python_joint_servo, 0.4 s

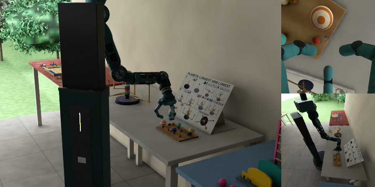R joints 56 12 76 -40 -80 -98, 231 -354 42, 0 0 -100, 69 72 0, 46, tips 0 -32 137, 27 16 137, -27 16 137. Torso joints 772. Base. Camera -1693 -825 769, 91 30 -28, 32 -95 0
arm.servo_j([0.983, 0.205, 1.321, -0.694, -1.398, -1.713])
arm.gripper.move(0.046)
arm.move_thumb(0.000, -0.032, 0.137)
arm.move_index(0.027, 0.016, 0.137)
arm.move_middle(-0.027, 0.016, 0.137)
torso.move(0.772)
base.move(0.000, 0.000, 0.000)

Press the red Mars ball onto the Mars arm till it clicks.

arm.servo_j([0.988, 0.213, 1.242, -0.695, -1.332, -1.676])
arm.move_index(0.027, 0.015, 0.137)
arm.move_middle(-0.027, 0.015, 0.136)
